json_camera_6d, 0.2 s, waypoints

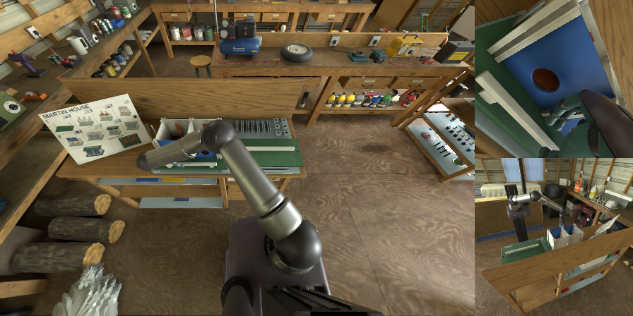R -291 21 851, 38 49 79, -1 -85 53, 31, tips 15 24 124, 24 69 125, 7 69 125, -10 40 66, -21 39 60. Base. Head 0 56. Camera 807, 0 -56 -83
{"arm": {"position": [-0.291, 0.021, 0.851], "rotation": [-0.925, 0.212, 0.315, -0.013, -0.847, 0.531], "gripper": 0.031, "thumb": [0.015, 0.024, 0.124], "index": [0.024, 0.069, 0.125], "middle": [0.007, 0.069, 0.125], "ring": [-0.010, 0.040, 0.066], "little": [-0.021, 0.039, 0.060]}, "base": [0.000, 0.000, 0.000], "head": [0.000, 0.977]}

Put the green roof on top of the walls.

{"arm": {"position": [-0.247, 0.032, 0.817], "rotation": [-0.926, 0.209, 0.313, -0.012, -0.847, 0.531], "gripper": 0.031, "thumb": [0.015, 0.024, 0.124], "index": [0.024, 0.070, 0.125], "middle": [0.007, 0.070, 0.125], "ring": [-0.010, 0.040, 0.066], "little": [-0.021, 0.039, 0.059]}, "base": [0.000, 0.000, 0.000], "head": [0.000, 0.977]}
